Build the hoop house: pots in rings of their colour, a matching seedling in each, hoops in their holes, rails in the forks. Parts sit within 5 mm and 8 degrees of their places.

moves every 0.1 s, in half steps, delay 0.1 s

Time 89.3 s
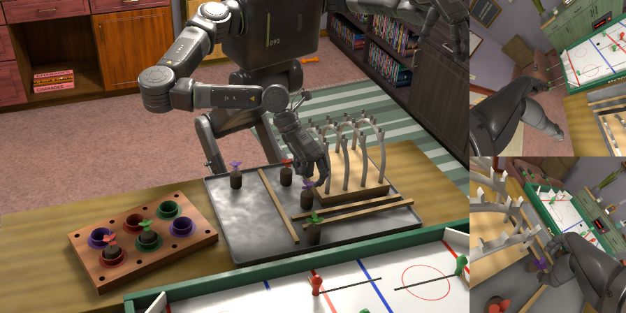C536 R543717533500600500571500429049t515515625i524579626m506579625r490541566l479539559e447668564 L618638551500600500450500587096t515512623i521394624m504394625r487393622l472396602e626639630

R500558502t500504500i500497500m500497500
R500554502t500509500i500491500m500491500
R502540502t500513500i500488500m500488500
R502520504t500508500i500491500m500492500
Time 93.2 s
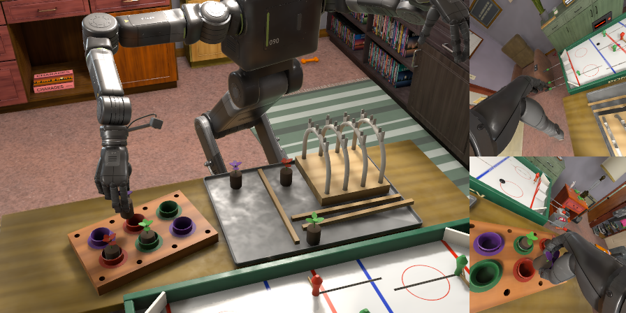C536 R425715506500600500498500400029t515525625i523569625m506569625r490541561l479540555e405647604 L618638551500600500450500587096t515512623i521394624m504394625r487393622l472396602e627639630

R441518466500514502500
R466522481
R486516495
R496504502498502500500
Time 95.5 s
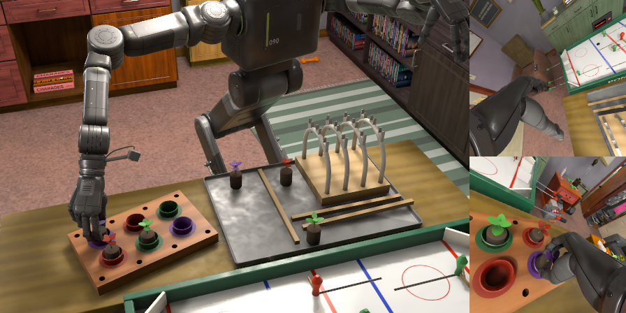C536 R412729498500600500487500401029t515525625i523569625m506569625r490541561l479540555e410653596 L618638551500600500450500587096t515512623i521394624m504394625r487393622l472396602e627639630

R500498502t500504499i500498500m500499500
Rt500501500i500499500
Rt500499500i500501500m500501500
R502500502t500498500i500501500m500501500
Rt500498500i500502500m500502500
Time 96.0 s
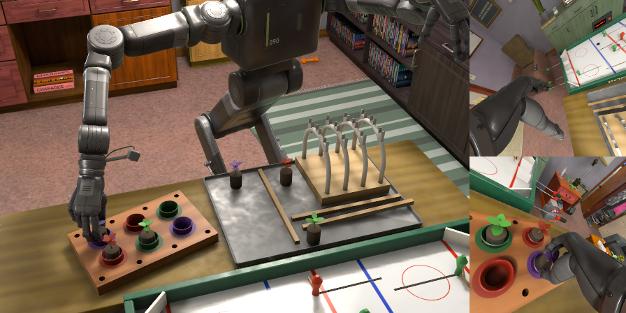C536 R412729498500600500487500401030t515524625i524569625m506569625r490541561l479540555e410653596 L618638551500600500450500587096t515512623i521394624m504394625r487393622l472396602e627639630

R502498504t500498500i500503500m500503500
Rt500493500i500507500m500507500r500500501l500500501
R502494502t500494500i500505500m500508500r500500502l500500502
R502480502t500496500i500503500m500508501r500499503
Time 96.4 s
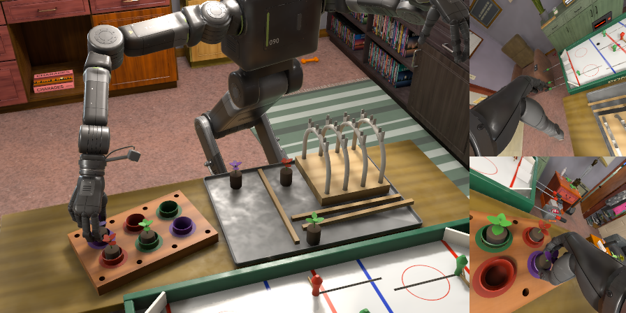C536 R412729499500600500487500401036t515521625i524573625m506572625r490541561l479540555e410653596 L618638551500600500450500587096t515512623i521394624m504394625r487393622l472396602e627639630

R502458502m500504501r500499503l500500502
R506428503500498500500m500499500r500499503l500500502
R518410504500496500500
R550412505500492500500
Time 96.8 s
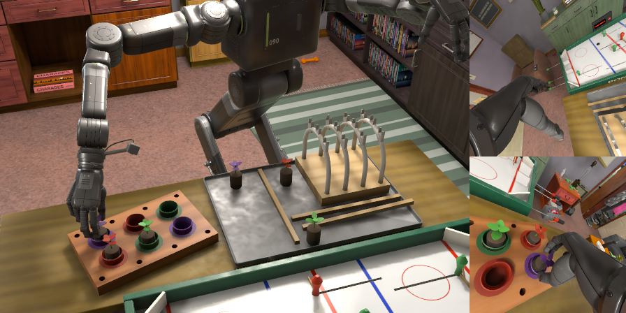C536 R412722498500600500488500401045t514517625i524576625m506579626r490540564l478540558e409651598 L618638551500600501450500587096t515512623i521394624m504394625r487393622l472396602e627639630

R582432503500486500500t500498500i500503500m500501500r500500501l500499501
R604458503500482500500t501497500m500503500
R614480502500480500500i500503500
R616494503500480500500l501499501
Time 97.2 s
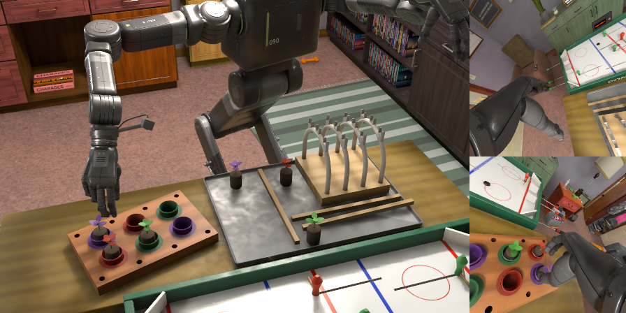C536 R426708499500600500496500400047t515516625i524578625m506578625r490540566l478540559e408650599 L618638551500600500450500587096t515512623i521394624m504394625r487393622l472396602e627639630

R616498503500480500500
R616500505500480498500
R618500505500480498500
R616500505500482500500
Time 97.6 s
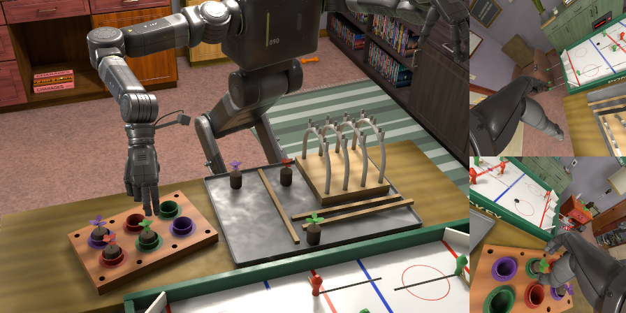C536 R450708499500600500511500401050t515515625i524579625m506580625r490540566l479539560e411653593 L618638551500600501450500587096t515512623i521394624m504394625r487393622l472396602e627639630

R618500505500480500500
R616502505500480500500
R614500504500480500500e543514452
R616500505500480500500e549514450
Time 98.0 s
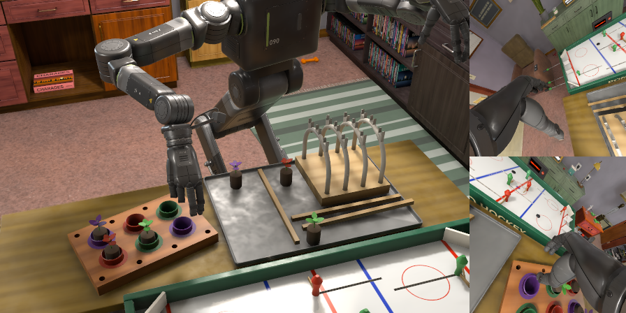C536 R474709499500600500524500403050t515515625i524579625m506580625r490540566l479539560e418658584 L618638551500600501450500587096t515512623i521394624m504394625r487393622l472396602e627639630

R616498505500480500500
R616502505500480500500
R614502504500480500500
R616500505498480498500
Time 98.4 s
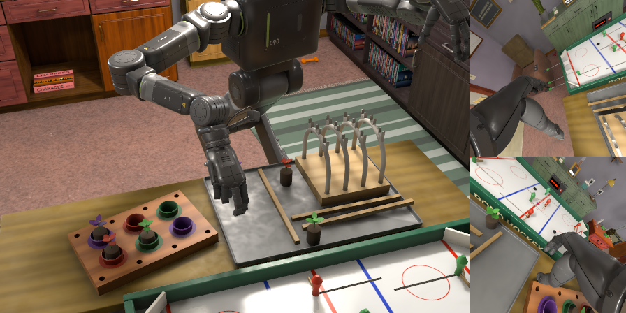C536 R498710499499600500538501407050t515515625i524579625m506580625r490540566l479539560e429661574 L618638551500600500450500587096t515512623i521394624m504394625r487393622l472396602e627639630

R616500505498480498500
R614500504500480500500
R614504504500482500500e582510461
R610512504500482500500e581508467
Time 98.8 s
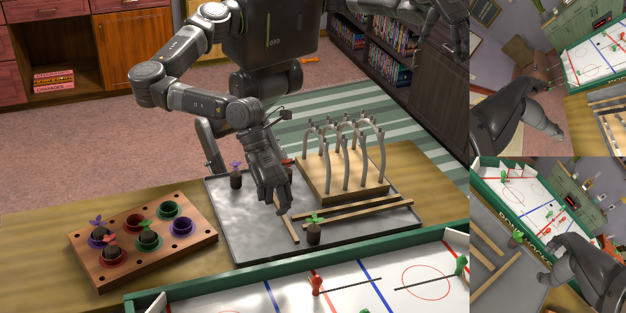C536 R521710500500600500551500414050t515515625i524579625m506580625r490540566l479539560e444665565 L618638551500600501450500587096t515512623i521394624m504394625r487393622l472396602e627639630

R598520505498484500500
R572524505498488500500
R542528504498492500500
R518518504
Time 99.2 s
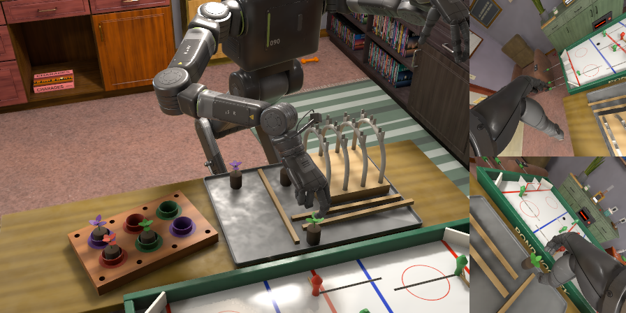C536 R541714500499600500560500420050t515515625i524579625m506580625r490540566l479539560e459668560 L618638551500600500450500587096t515512623i521394624m504394625r487393622l472396602e626639630

hold
hold
hold
hold
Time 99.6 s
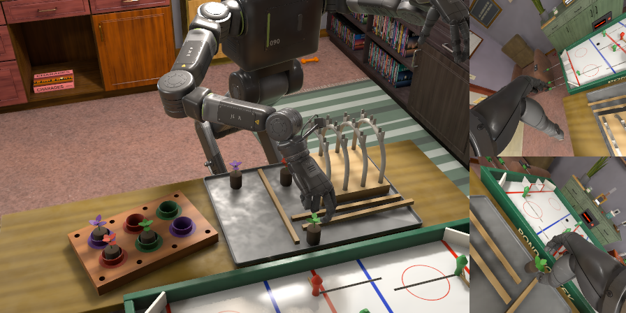C536 R543717500500600500561500421050t515515625i524579625m506580625r490540566l479539560e460669560 L618638551500600500450500587096t515512623i521394624m504394625r487393622l472396602e626639630

R500514502
R500534502
R500552502
R502558502500500500500t500504500i500497500m500497500
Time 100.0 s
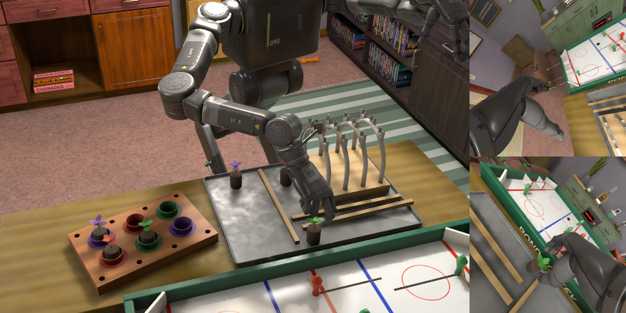C536 R543722500500600500561500421050t515515625i524579625m506580625r490540566l479539560e461671560 L618638551500600500450500587096t515512623i521394624m504394625r487393622l472396602e626639630

R500554502t500510500i500492500m500492500
R500540504t500513500i500488500m500488500
R500520502t500511499i500489500m500488500
Rt500504499i500498500m500498500r500500499l500500499
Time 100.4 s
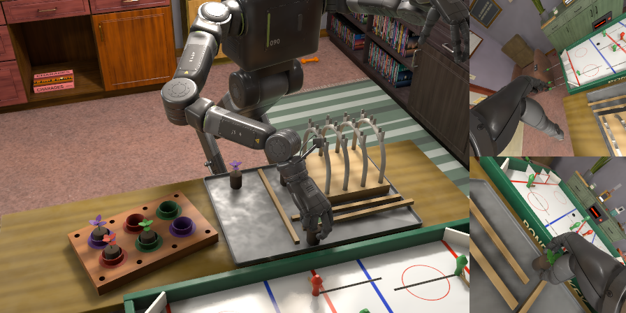C536 R543732500500600500561500421031t515524625i524570626m506571625r490540566l479539560e462675561 L618638551500600501450500587096t515512623i521394624m504394625r487393622l472396602e626639630

Rt500504498i500500499m500500499r500500497l500500498
Rt500504499m500501499l500500497
Rt500505499i500497499m500497499r500500497
Rr500500497l501501498
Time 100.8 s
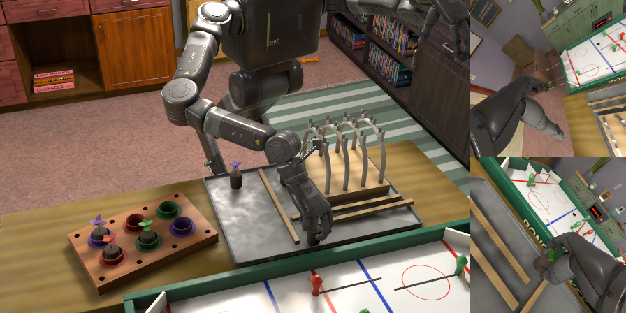C536 R543733500500600500561500421030t515525624i524570625m506571625r490540564l479539558e462676561 L618638551500600500450500587096t515512623i521394624m504394625r487393622l472396602e626639630

R502496504
hold
Rr500501499l500501499
hold
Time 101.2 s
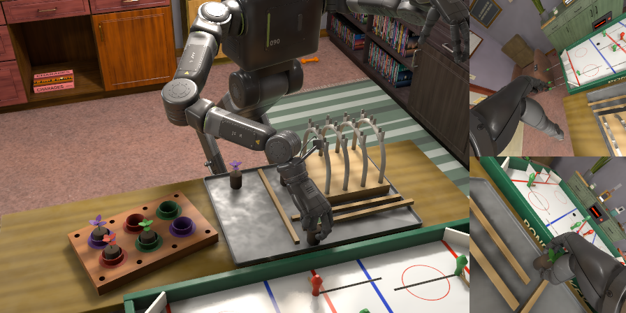C536 R543732500500600500561500421029t515525624i524569625m506570625r490541561l479540555e462676561 L618638551500600500450500587096t515512623i521394624m504394625r487393622l472396602e626639630

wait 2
R500494502
R498478502
R491460505500502500500
R465448513500508500500
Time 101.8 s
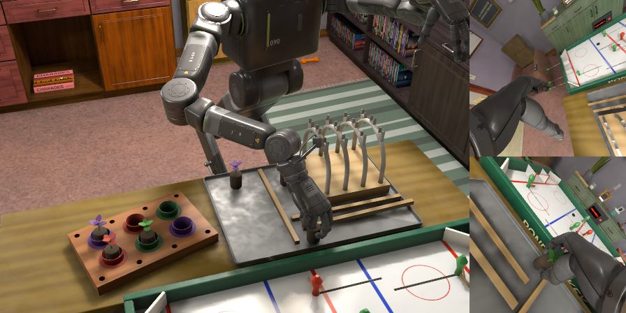C536 R543731500500600500561500421029t515525624i524569625m506570625r490541561l479540555e461675561 L618638551500600501450500587096t515512623i521394624m504394625r487393622l472396602e626639630

R432448520500514500500e435470512
R405456526500518500500e413468524
R393470528500522500500
R389482530500522500500
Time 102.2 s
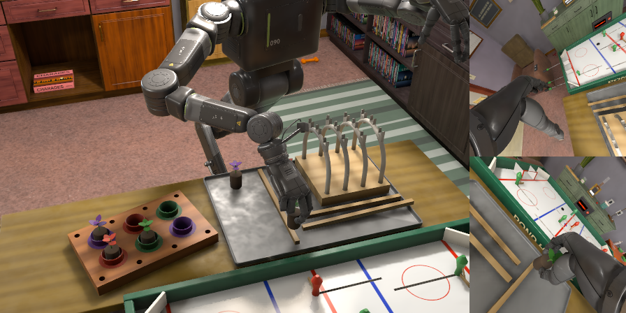C536 R528721504500600500553500415029t515525624i524569625m506570625r490541561l479540555e449670563 L618638551500600500450500587096t515512623i521394624m504394625r487393622l472396602e626639630

R389486530502522500500
R391486530502522500500
R391486530502524500500
R391486530500524500500
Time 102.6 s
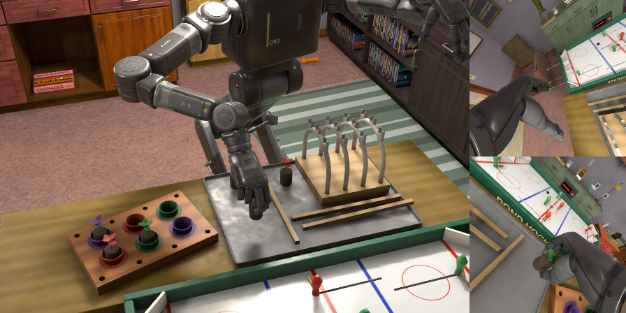C536 R505718510500600500538500408029t515525624i524569625m506570625r490541561l479540555e431665573 L618638551500600501450500587096t515512623i521394624m504394625r487393622l472396602e626639630

R389486532500524500500
R389486530500522502500t501505500i499497500
R387484530500522502500
R387486530502522500500
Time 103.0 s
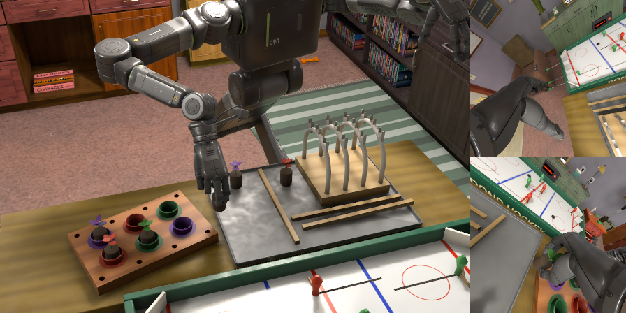C536 R482716515500600499522499402029t515525624i524569625m506570625r490541561l479540555e416658587 L618638551500600500450500587096t515512623i521394624m504394625r487393622l472396602e627639630

R389488530502522500500
R393496530500522500500
R401506527500522500500e470468564
R430518520500514500500
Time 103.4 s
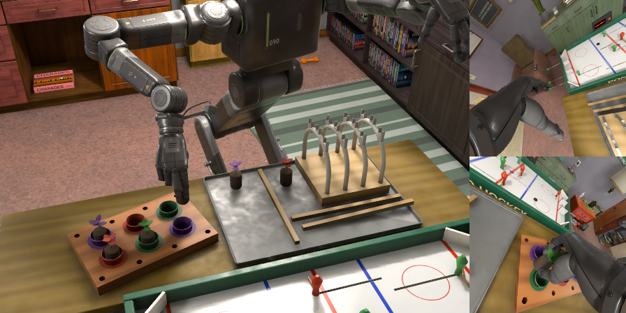C536 R459715521500600500506500400029t516525625i524569625m506569625r490541561l479540555e407648602 L618638551500600500450500587096t515512623i521394624m504394625r487393622l472396602e627639630

R459524512500508502500
R483518507502504502500
hold
R502498502
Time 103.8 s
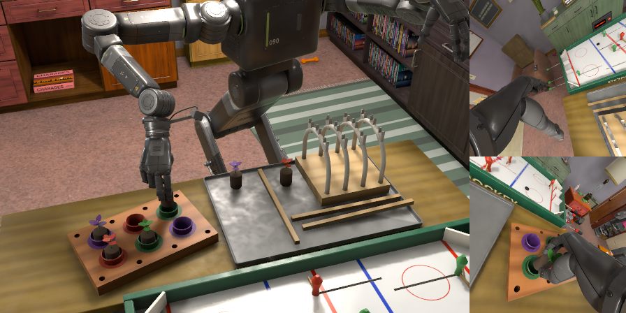C536 R451719523500600500501500400029t516525625i524569625m506569625r490541561l479540555e404646607 L618638551500600500450500587096t515512623i521394624m504394625r487393622l472396602e627639630

hold
hold
R500506502
R500518502
R502528502
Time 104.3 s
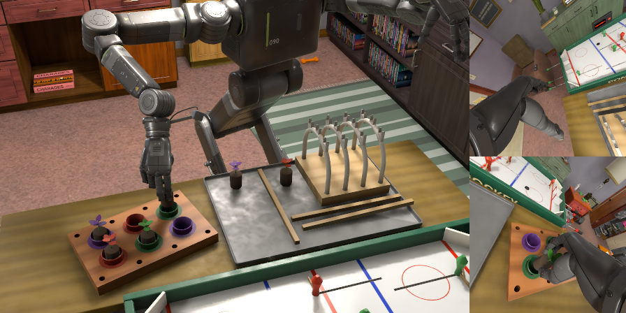C536 R451720523500600500501500400029t516525625i524569625m506569625r490541561l479540555e405646607 L618638551500600500450500587096t515512623i521394624m504394625r487393622l472396602e627639630

R502532502498500500500
R502532502
R500530502
R502518502
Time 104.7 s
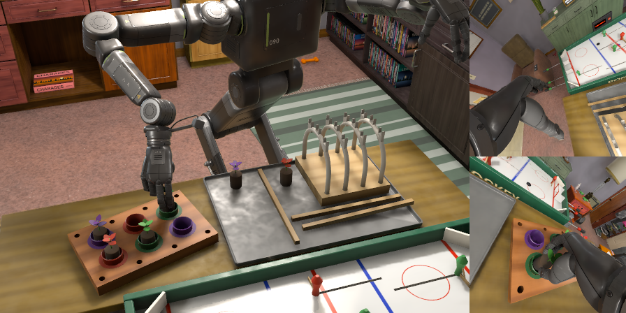C536 R451726523500600500501500400029t516525625i524569625m506569625r490541561l479540555e405647605 L618638551500600500450500587096t515512623i521394624m504394625r487393622l472396602e627639630

hold
R502498502
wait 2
R500498502t500502500i500499500m500499500
R500500502t501500500i500499500m500499500
Rt500499500i500501500m500501500
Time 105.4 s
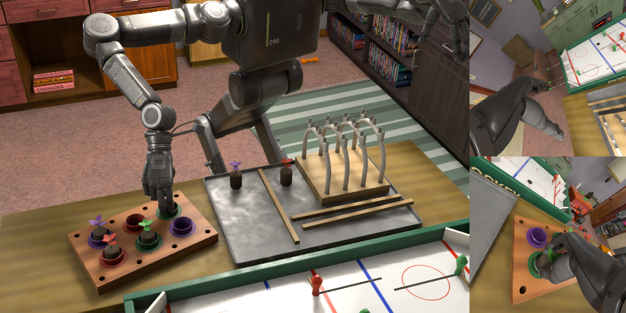C536 R451729523500600500501500400029t516525625i524569625m506570625r490541561l479540555e406647604 L618638551500600500450500587096t515512623i521394624m504394625r487393622l472396602e627639630

Rt500498500i500502500m500502500
Rt500498500i500503500m500503500
Rt500497500i500504500m500504500
Rt500493499i500508500m500508500r500500502l500500501
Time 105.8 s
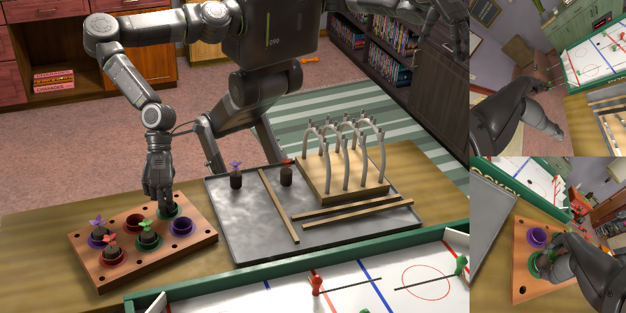C536 R451729523500600500501500400032t516523625i524570625m506571625r490541561l479540555e406647604 L618638551500600500450500587096t515512623i521394624m504394625r487393622l472396602e627639630

R502496502t500495499i500508500m500508500l500500502
R502480502i500503500m500508500
R504458500t499499500m500503500r500500502l500500502
R512430501500496500500i500498500m500497500
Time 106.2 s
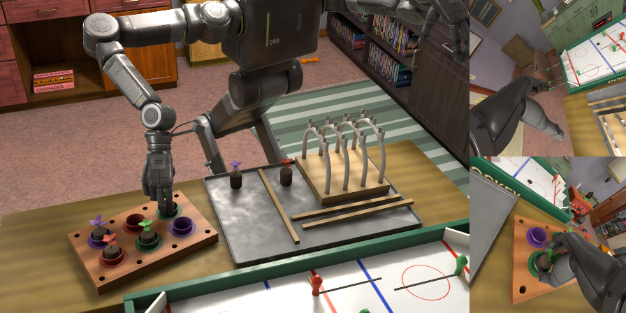C536 R451728524500600500501500400046t516518624i524578625m507579625r490541563l479540557e406647604 L618638551500600501450500587096t515512623i521394624m504394625r487393622l472396602e627639630

R528416505500490500500t500497500i500502500m500499500r500500502
R554430505500478500500t500497500r500500502l500499501
R582456505500466500500
R596480505500462500500r500499501
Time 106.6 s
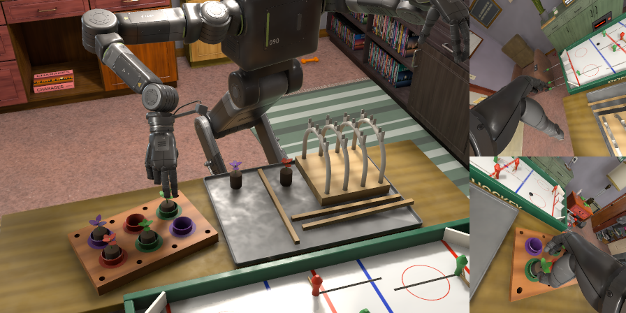C536 R457714524500600500508500400048t515516624i524578625m506579625r490541565l478540558e405645606 L618638551500600500450500587096t515512623i521394624m504394625r487393622l472396602e627639630

R598490505500462500500l501499501
R598494509500462500500
R593494514500462500500
R593496520500460500500
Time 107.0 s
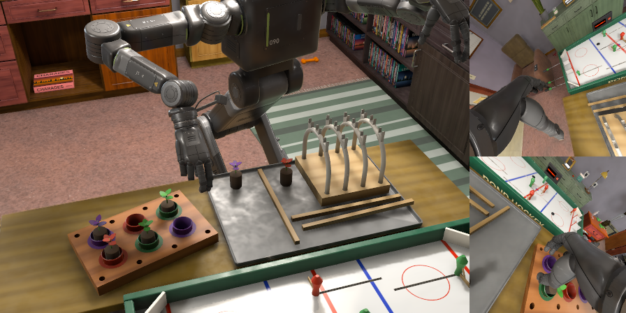C536 R476712524500600500535500406050t515514624i524579625m507580625r490540566l479539559e408650598 L618638551500600501450500587096t515512623i521394624m504394625r487393622l472396602e627639630

R588496526500460500500
R585496532500462500500
R581496537500462498500
R580496543500462498500
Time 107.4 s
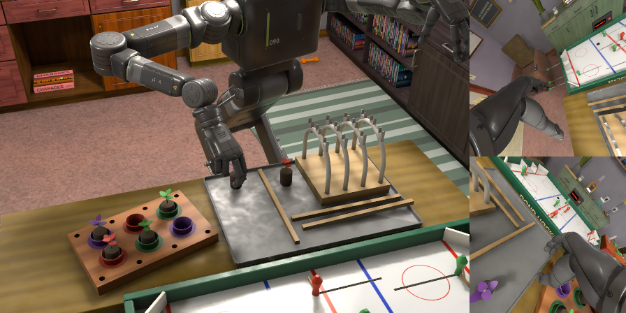C536 R494711529499600500559500419050t515514624i524579625m507580625r490540566l479539560e414655590 L618638551500600500450500587096t515512623i521394624m504394625r487393622l472396602e626639630

R576496549500462500500
R575494557500462500500
R571496563500462500500e525510472
R568498566500462500500
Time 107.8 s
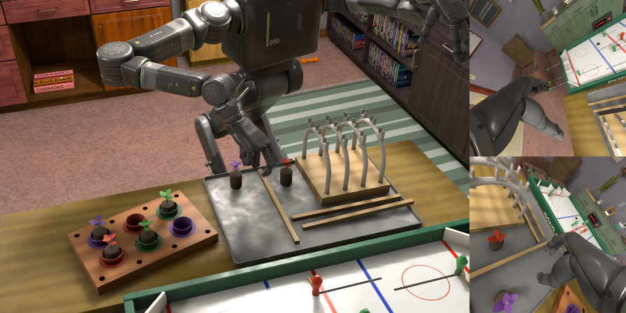C536 R510711539500600500579500439050t515514624i524579625m507580625r490540566l479539560e419660583 L618638551500600500450500587096t515512623i521394624m504394625r487393622l472396602e626639630

R568500570500462500500
R564508570500462498500
R560514564500464498500
R544524548500474500500
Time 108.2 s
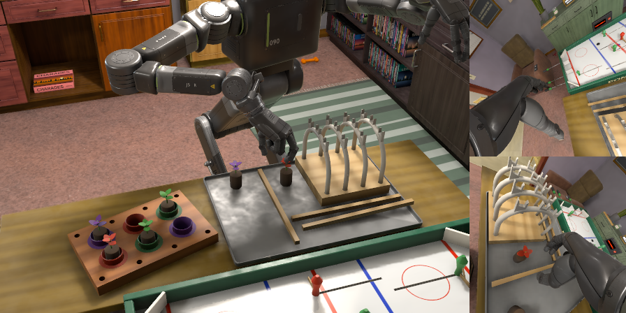C536 R524712552500600500593500462050t515514624i524579625m507580625r490540566l479539560e425662577 L618638551500600500450500587096t515512623i521394624m504394625r487393622l472396602e626639630

R527528531500486500500
R513518515500494500500
R503506506
hold
